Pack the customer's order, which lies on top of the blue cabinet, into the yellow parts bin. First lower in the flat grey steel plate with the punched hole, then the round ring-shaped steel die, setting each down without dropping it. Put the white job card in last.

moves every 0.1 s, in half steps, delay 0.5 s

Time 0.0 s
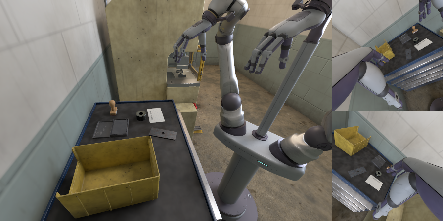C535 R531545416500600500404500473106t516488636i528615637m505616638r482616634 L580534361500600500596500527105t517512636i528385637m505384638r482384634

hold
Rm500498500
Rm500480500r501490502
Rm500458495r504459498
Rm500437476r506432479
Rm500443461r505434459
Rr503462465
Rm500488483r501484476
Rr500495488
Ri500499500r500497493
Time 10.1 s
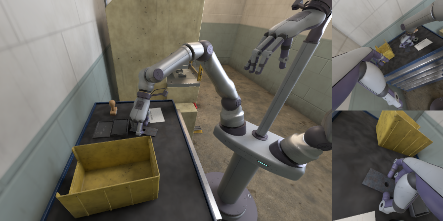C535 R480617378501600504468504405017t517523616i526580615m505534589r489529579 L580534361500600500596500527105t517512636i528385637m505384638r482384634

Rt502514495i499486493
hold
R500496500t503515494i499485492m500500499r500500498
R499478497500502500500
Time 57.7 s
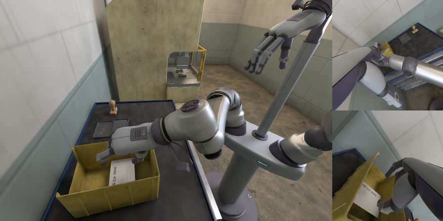C535 R472586316459589522409464479039t517509634i526593635m506536598r489531588 L580534361500600500596500527105t517512636i528385637m505384638r482384634

R510502582485476477500
R510500586485476477500
R508500572488480480500
R503500538
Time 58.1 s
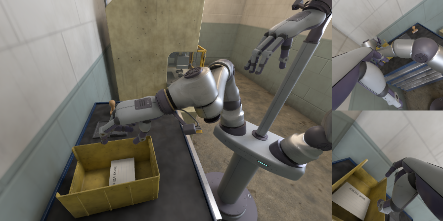C535 R474574324458591507412462473039t517509634i526593635m505536598r489531588 L580534361500600500596500527105t517512636i528385637m505384638r482384634

R500500509
hold
R500500500500500500500
hold
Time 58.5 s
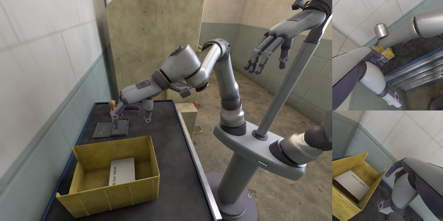C535 R476574341473596491412472461039t517509634i526593635m505536598r489531588 L580534361500600500596500527105t517512636i528385637m506384638r482384634

hold
hold
hold
hold
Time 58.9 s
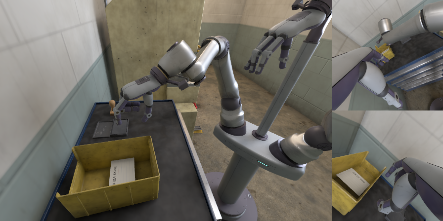C535 R477575344476597489412474459039t517509634i526593635m505536598r489531588 L580534361500600500596500527105t517512636i528385637m506384638r482384634

hold
hold
hold
hold
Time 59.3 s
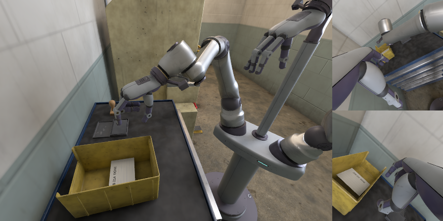C535 R477575344476597489413474459039t517509634i526593635m505536598r489531588 L580534361500600500596500527105t517512636i528385637m505384638r482384634

hold
hold
hold
hold
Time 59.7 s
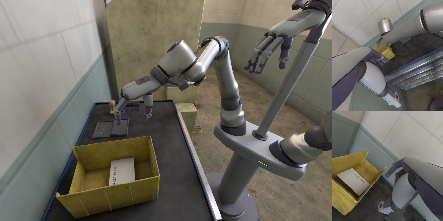C535 R477575344476597489413474459039t517509634i526593635m506536598r489531588 L580534361500600500596500527105t517512636i528385637m505384638r482384634

done
